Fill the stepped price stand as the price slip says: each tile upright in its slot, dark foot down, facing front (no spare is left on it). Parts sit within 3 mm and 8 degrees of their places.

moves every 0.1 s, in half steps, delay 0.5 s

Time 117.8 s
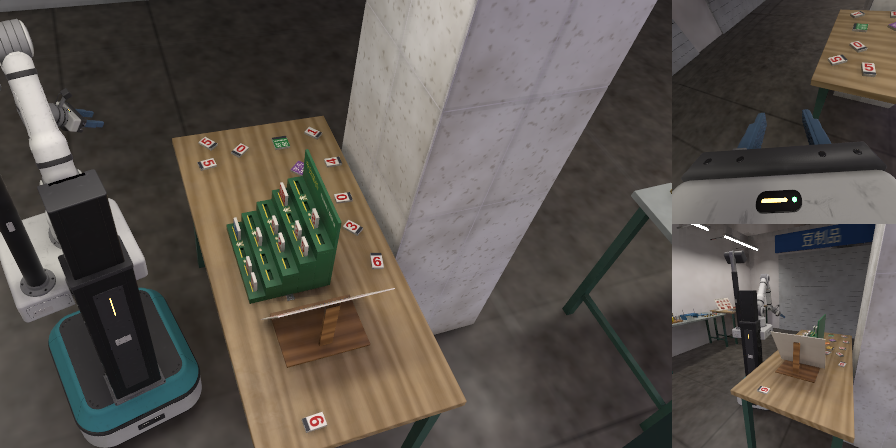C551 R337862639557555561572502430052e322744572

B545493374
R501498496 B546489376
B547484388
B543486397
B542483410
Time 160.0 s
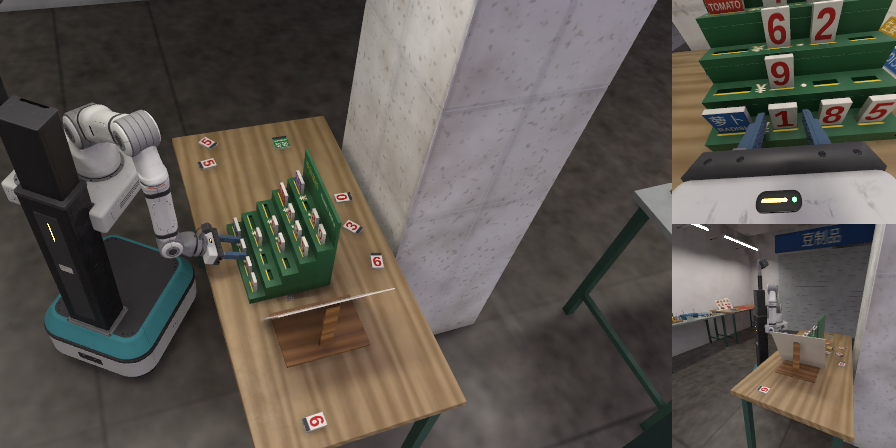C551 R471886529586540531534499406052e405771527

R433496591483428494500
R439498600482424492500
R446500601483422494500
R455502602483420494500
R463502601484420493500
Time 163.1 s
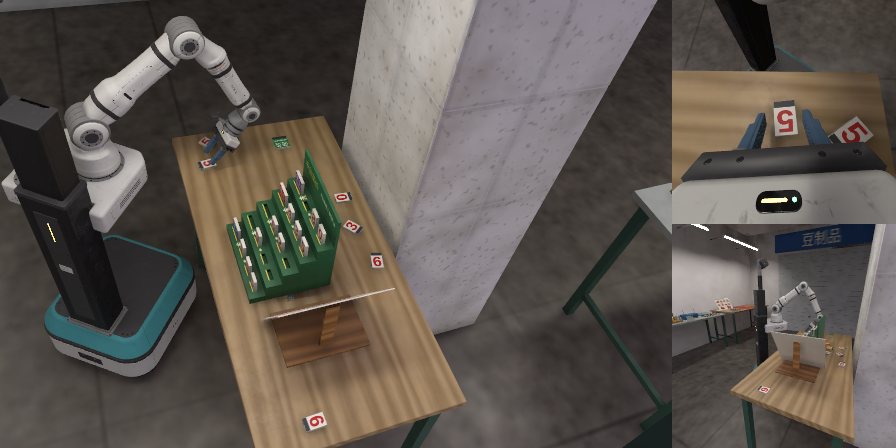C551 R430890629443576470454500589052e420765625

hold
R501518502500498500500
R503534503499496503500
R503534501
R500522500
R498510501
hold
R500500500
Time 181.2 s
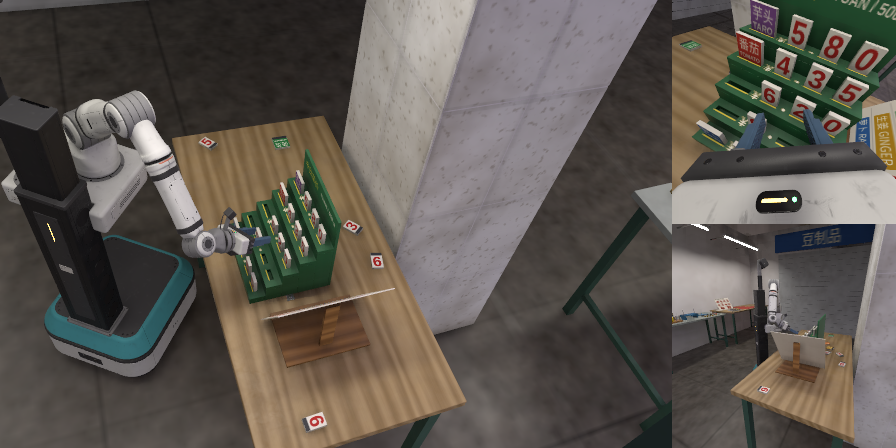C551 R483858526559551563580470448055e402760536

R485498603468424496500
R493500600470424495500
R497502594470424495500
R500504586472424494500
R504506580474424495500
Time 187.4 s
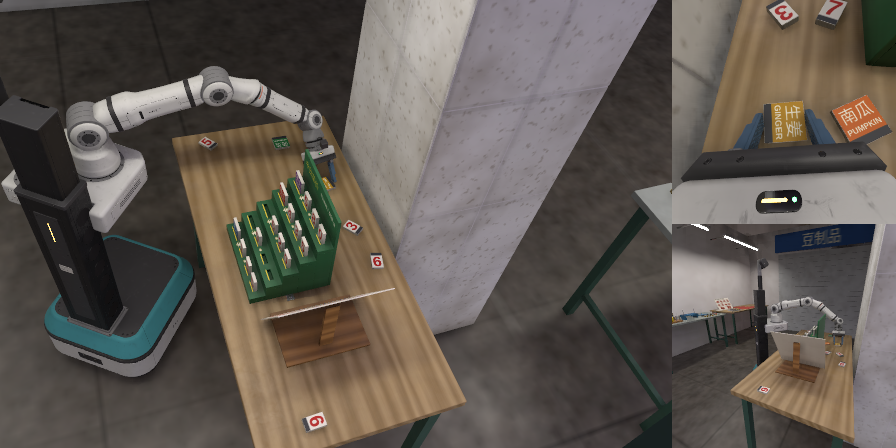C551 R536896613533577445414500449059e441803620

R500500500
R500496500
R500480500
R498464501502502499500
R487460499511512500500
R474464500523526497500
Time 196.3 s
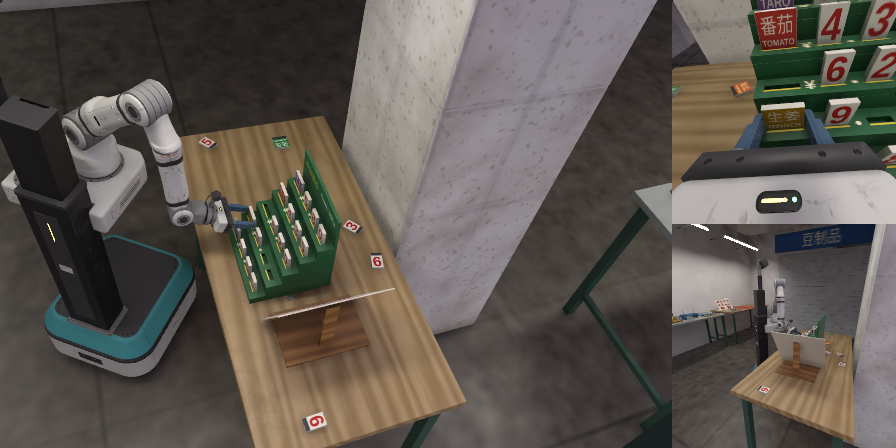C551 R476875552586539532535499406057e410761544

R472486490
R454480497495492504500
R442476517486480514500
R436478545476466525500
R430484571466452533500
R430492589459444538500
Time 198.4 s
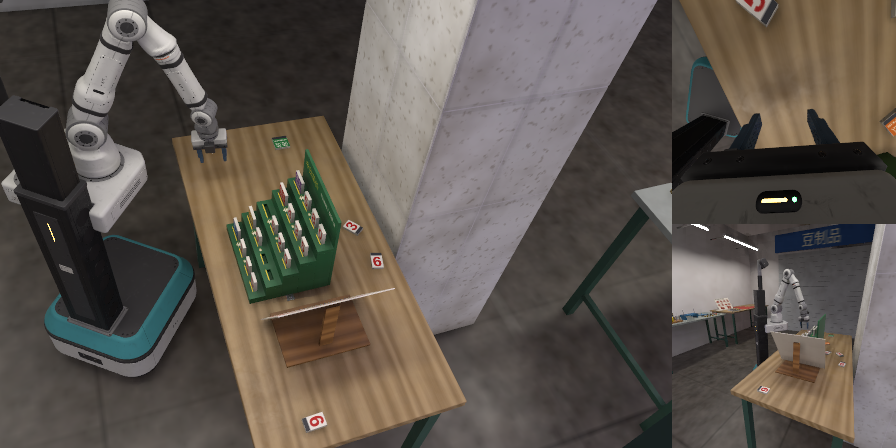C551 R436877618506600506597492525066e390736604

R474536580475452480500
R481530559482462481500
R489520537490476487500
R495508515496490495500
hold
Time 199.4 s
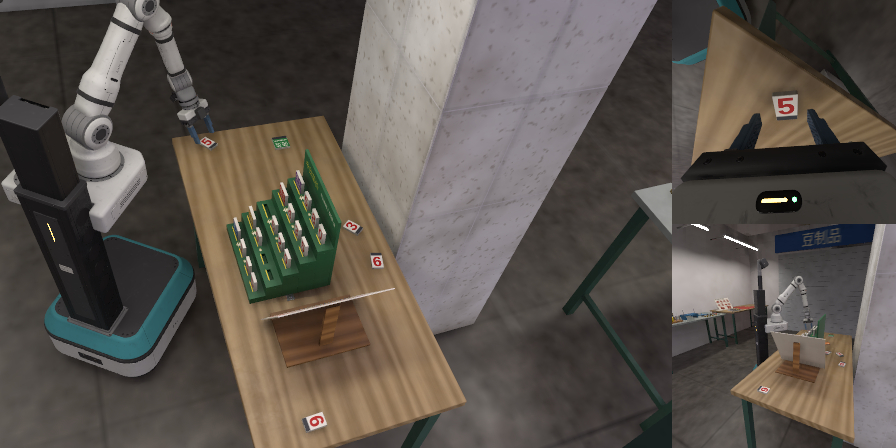C551 R424890656535591479552500585066e385749642

R504532505
R504530505501502502500
R501520502
R499510498
hold
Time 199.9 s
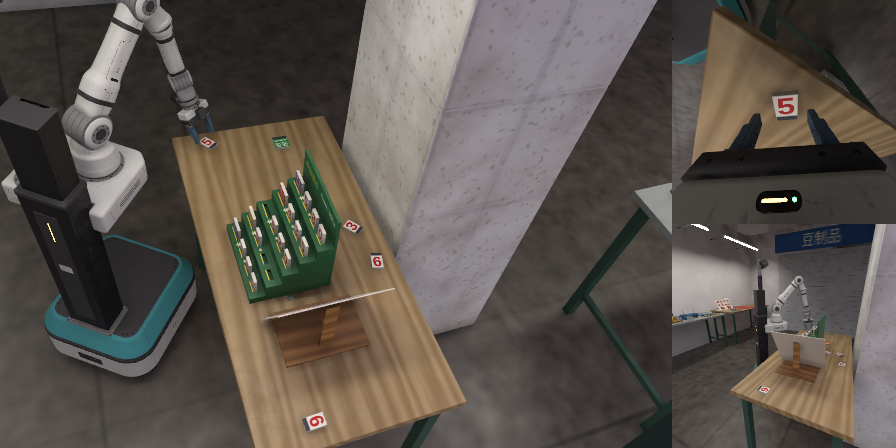C551 R424892656534592479552500585066e386750643

hold
hold
R500500500500500500460
R500500500500500500460
R500500500500500500460
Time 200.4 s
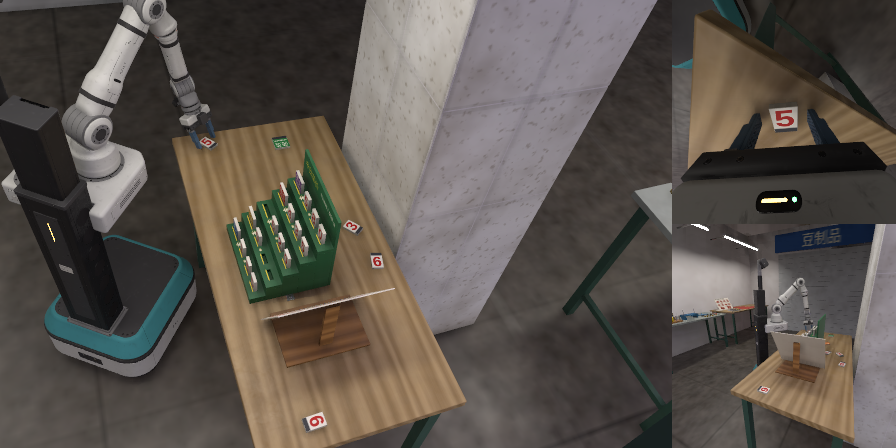C551 R424897656533592479553500585066e388753646

hold
R500500500500500500460
R500500500500500500460
R500498500500500500462
hold
R500488500
R500468500
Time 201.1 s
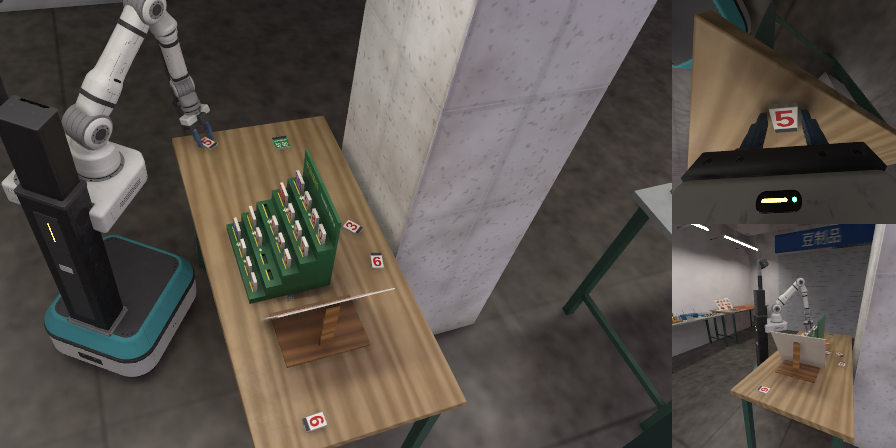C551 R424897656533592479553500585038e389753646

R506450487499508503500
R513446462499522507500
R523450435498540512500
R533454409497558519500
R538458396498570527500
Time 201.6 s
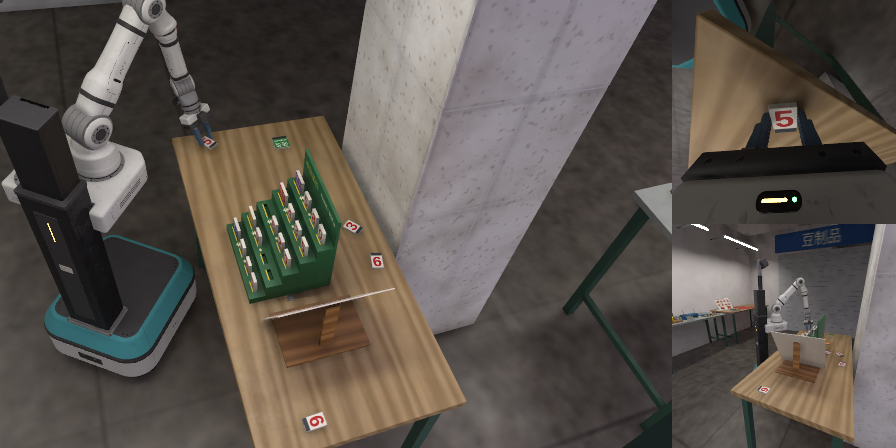C551 R424894656533592479553500585037e387751644

R539462394502572532500
R532466407504564531500
R524472430505550524500
R515482457504530516500
R506492483500512506500
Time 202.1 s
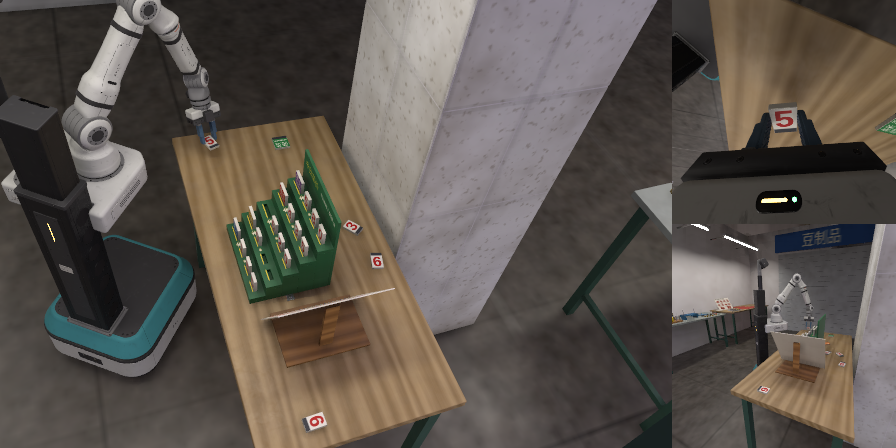C551 R431880637508595469582511556037e391743626

R501498497
hold
R500500500500500500500
B500500495
B500500482
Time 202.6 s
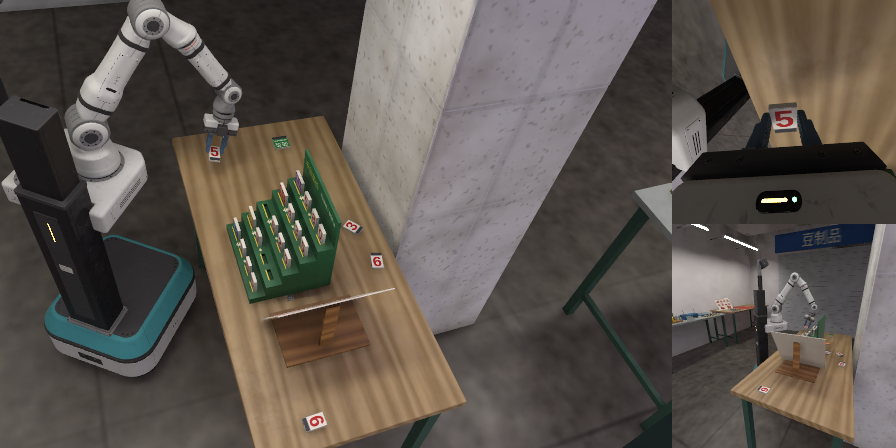C551 R437874621479595475594527522037e399743613

R499500498 B500500461
R501500497 B500500442
R501500497 B500499428
B501499423
R500500500500502500500 B501499426
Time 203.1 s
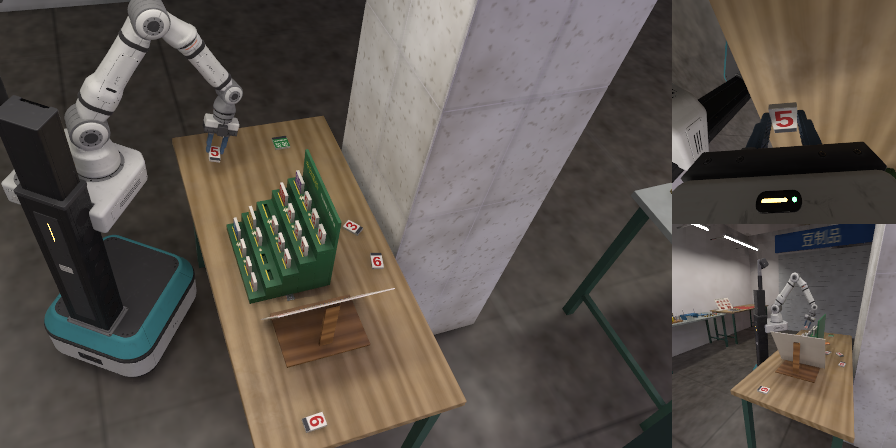C551 R438874620479594475594527521037e400743613

B501498440
B501497461
hold
R500500500500498500500
R500500503
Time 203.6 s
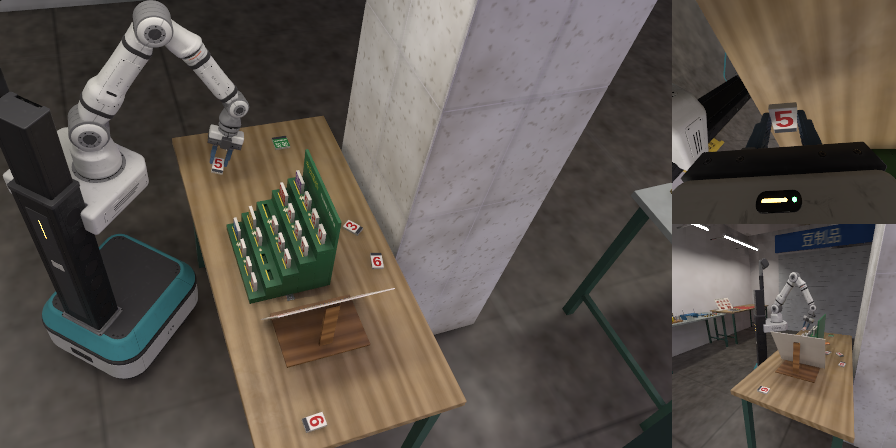C551 R443874604475594479596527504037e405743602

hold
hold
hold
hold
R507494478508508497500 B500500500
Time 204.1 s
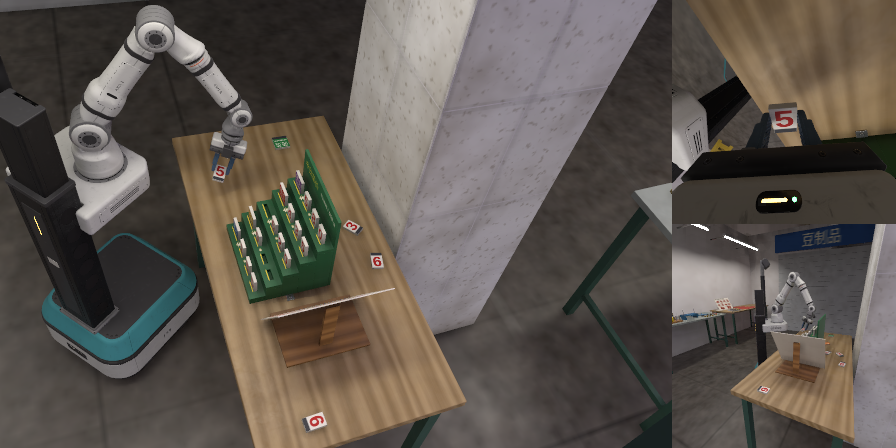C551 R445874598474594480596527499037e406743599

R517486451517520490500
R526476420527532483500
R532470401534538478500
R537468390534542476500
R541468385532544472500
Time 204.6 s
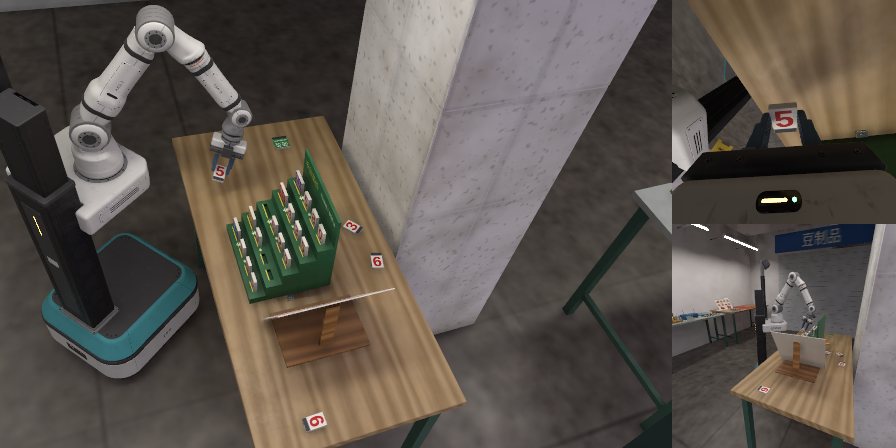C551 R445874597474595483597526497037e406742598

R544470383531544471500
R546474381531544468500
R550478381530544466500
R553480381530544466500
R556484382529544465500
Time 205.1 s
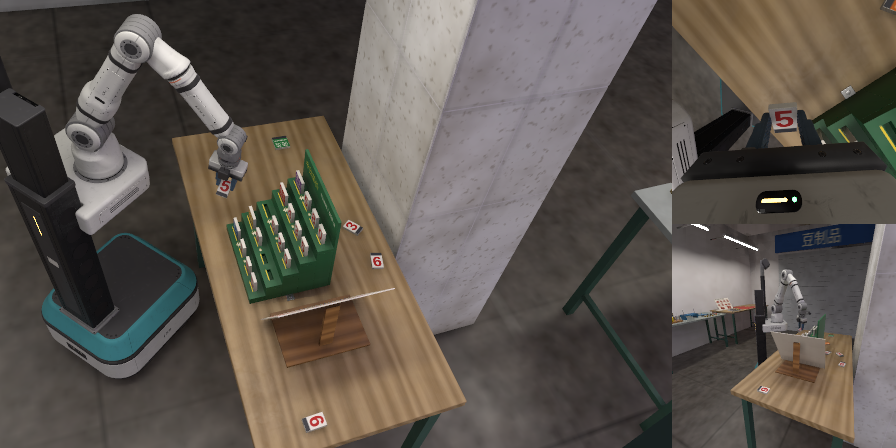C551 R455866570494598518594512468037e398738576

R561490383529542462500
R568502385530542459500
R573514389529542457500
R576528397527540459500
R575538409525538460500
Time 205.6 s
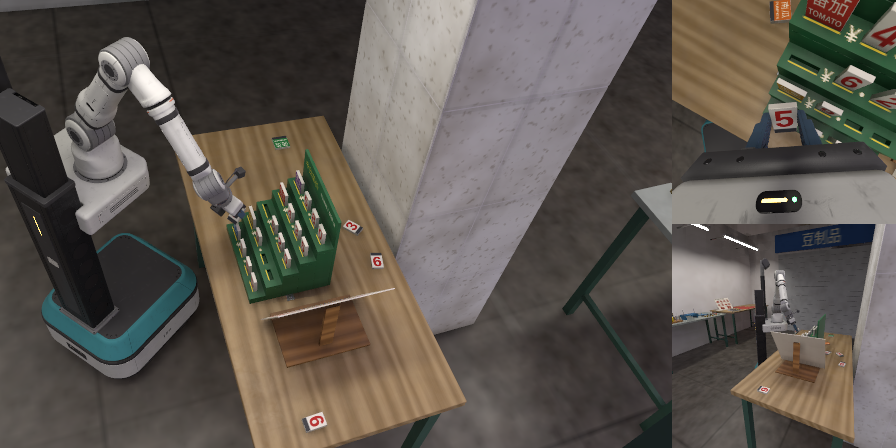C551 R468860538536585540575500434037e396743554

R563538430520532466500
R548530453514522475500
R525516480508512487500
R508508497
hold
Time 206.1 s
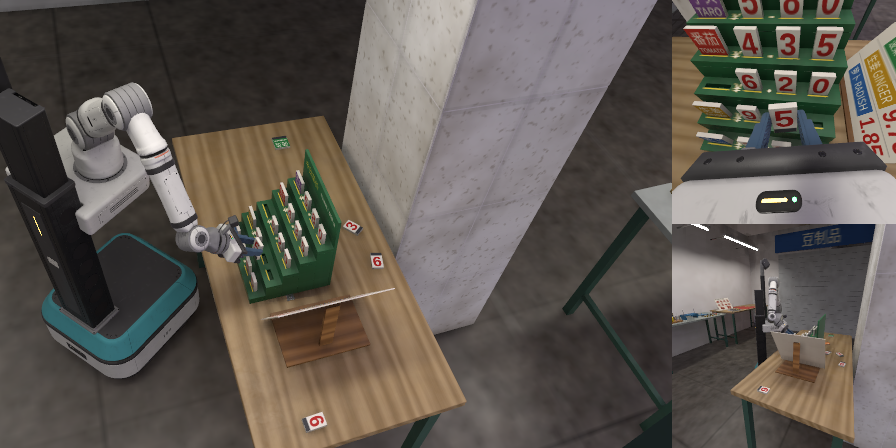C551 R487865508577552537545498411037e402762531

R501500504
hold
hold
R502500503
R503500505
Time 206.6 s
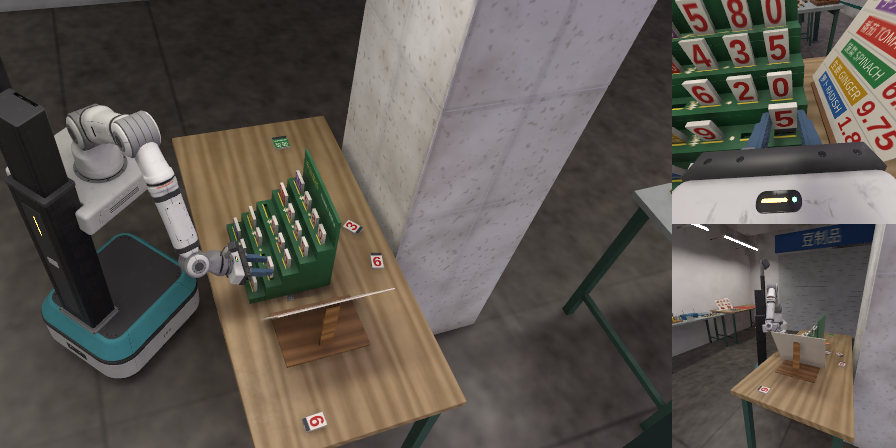C551 R493869502586541531534500406037e406770526

hold
hold
hold
R500508500500500497500
R500514500
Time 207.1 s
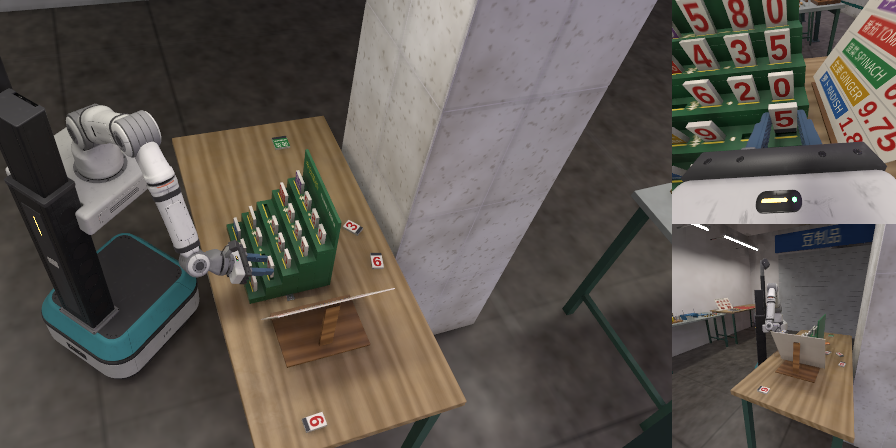C551 R494869503586541532535500406037e406770526

R500516500
R500512500
R498512501
R500514500
R500518500
R501516502
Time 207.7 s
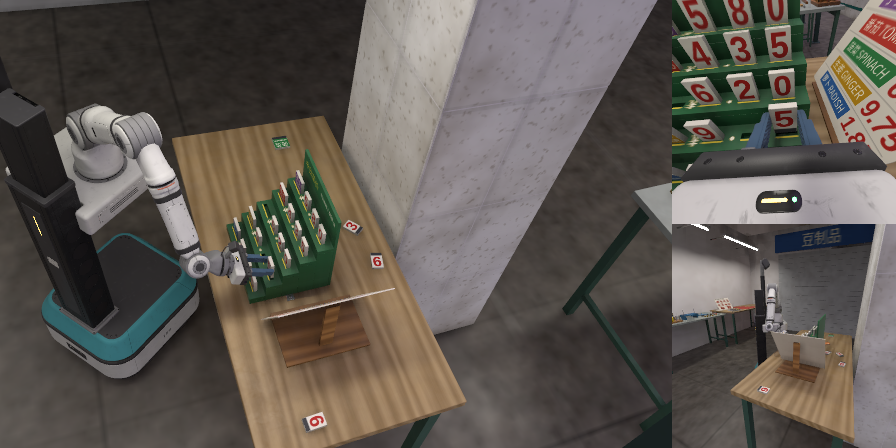C551 R494871503586540532535500406037e407772525

R501508502
hold
hold
R500502500500500500535
hold
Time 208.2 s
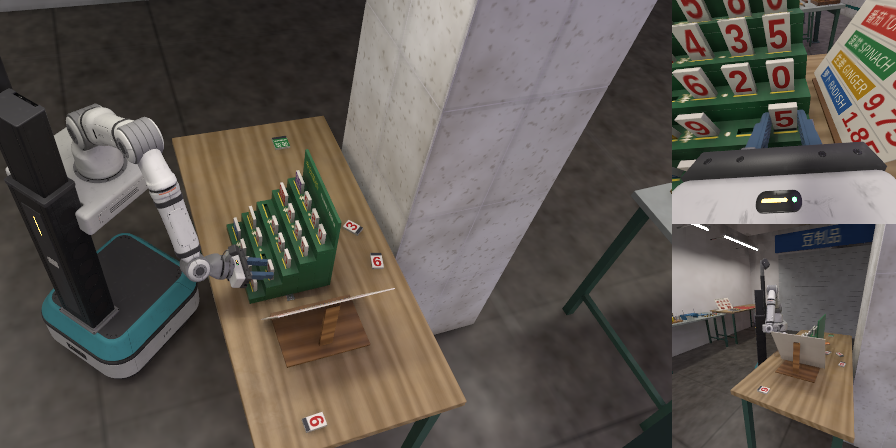C551 R494875503586540532535500406037e408775524

hold
hold
hold
hold
hold
hold
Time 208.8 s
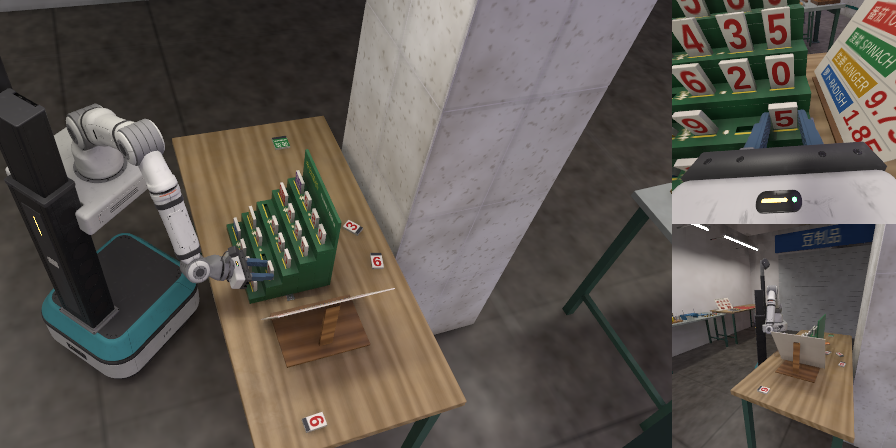C551 R494876503586539532535499406048e408775523

R490494497
R474486491
R457476499495494496500
R448468520485482489500
R447458550474468477500
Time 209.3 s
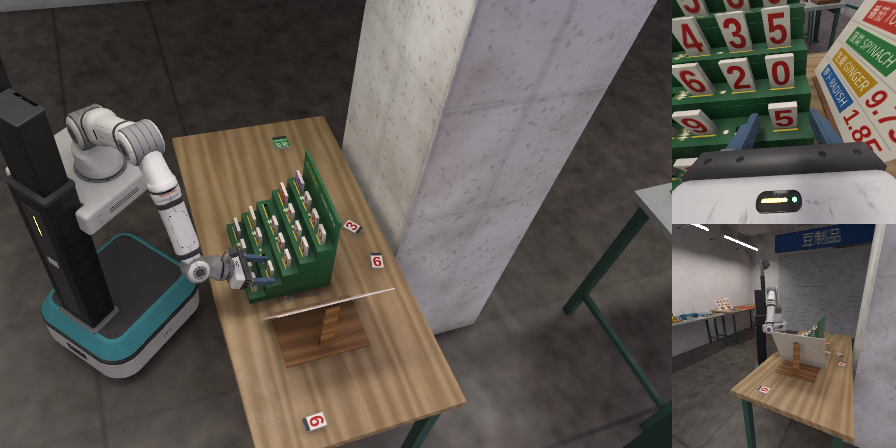C551 R494876503586539532535499406072e408775524

R451452579465454468500
R458450599459448463500
R466450610458446459500
R473454617460446457500
R481462624460446457500
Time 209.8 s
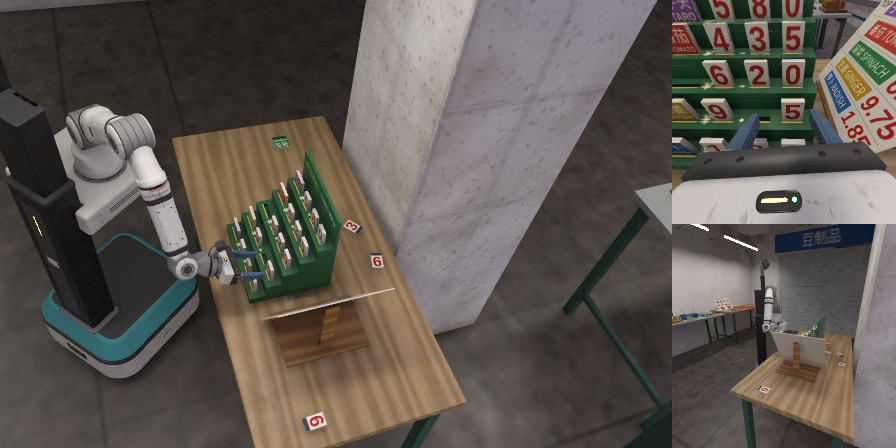C551 R483869507585536538545486412072e402769524

R487468630463444458500
R494474632464444460500
R497482633465444458500
R499490633465442458500
R500498630468440459500
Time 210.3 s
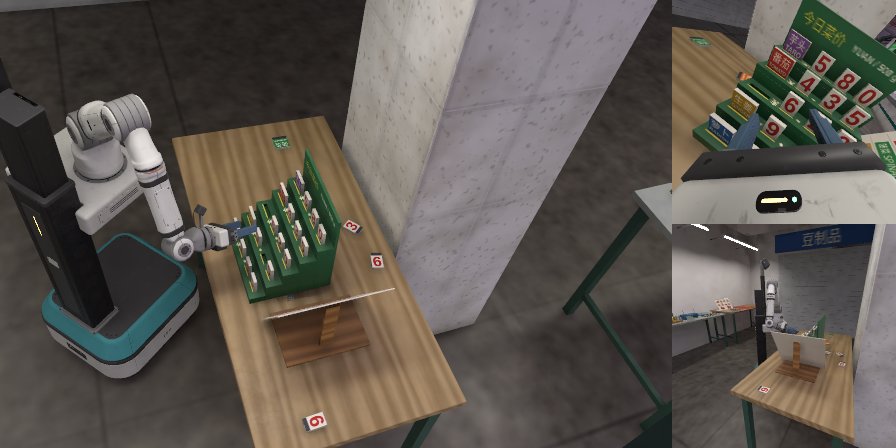C551 R474856536571526565564437455072e401760532

R503504628470440458500
R505510624469442456500
R506516619470442455500
R509522612472440454500
R512530607473440453500
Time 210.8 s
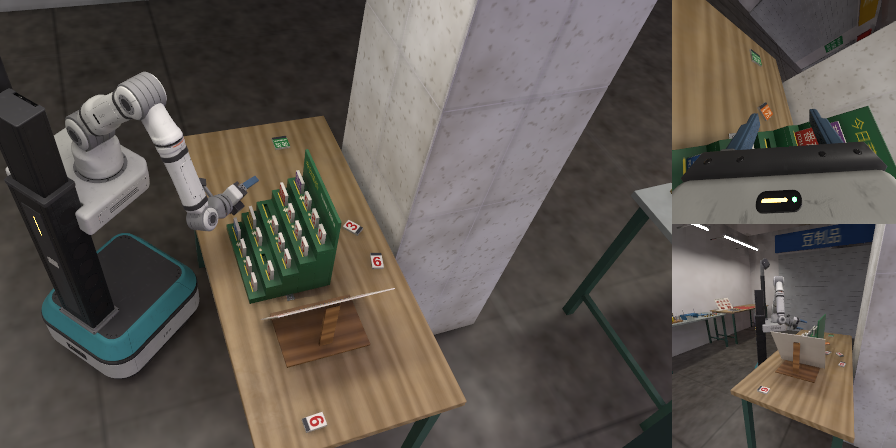C551 R473852571541529587542410510072e409755548

R517534603475440451500
R519538602477440450500
R521542598478440452500
R524544596478440452500
R527548593480440451500
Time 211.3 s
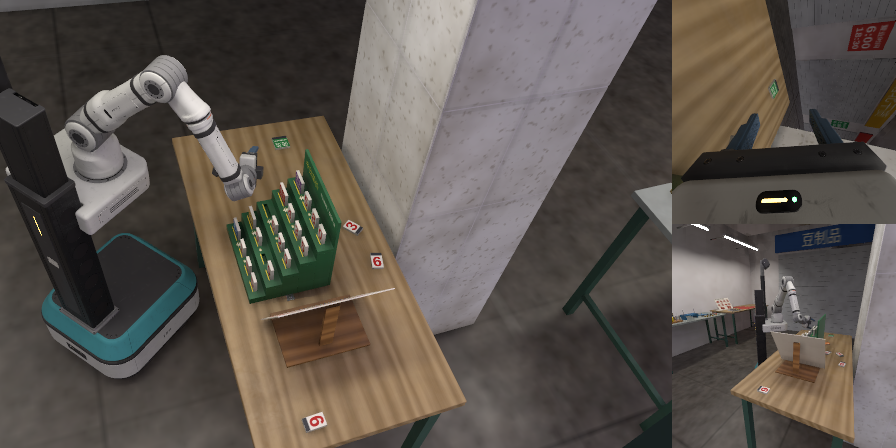C551 R475857603505543590485411544072e419756567

R527550593480440451500
R531552591480440451500
R532554590480440451500
R533556587478440452500
R534556586480440451500
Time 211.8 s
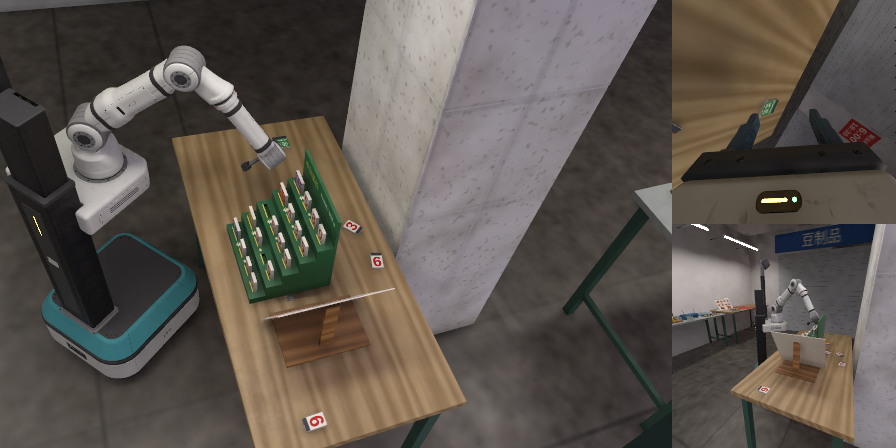C551 R480868628483562577430438535072e427761583

R529550575483448456500
R522540555487460468500
R513524532490476480500
R508510514496490491500
hold
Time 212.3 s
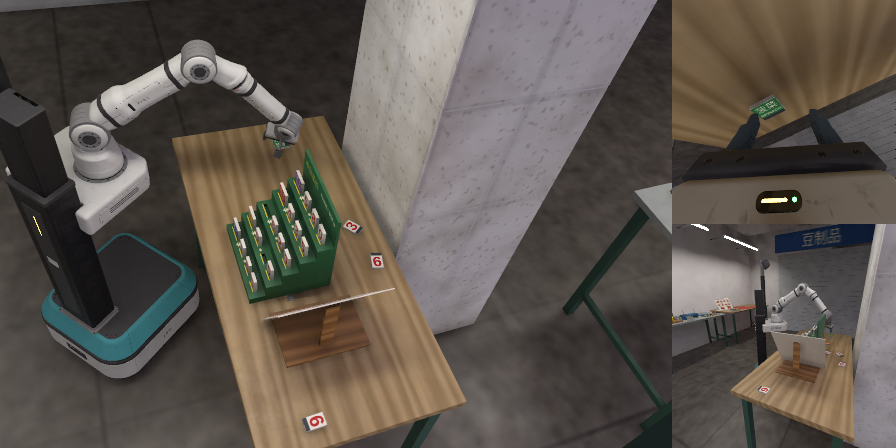C551 R490884655480586548402485486072e433772609

hold
hold
hold
R498498497
hold
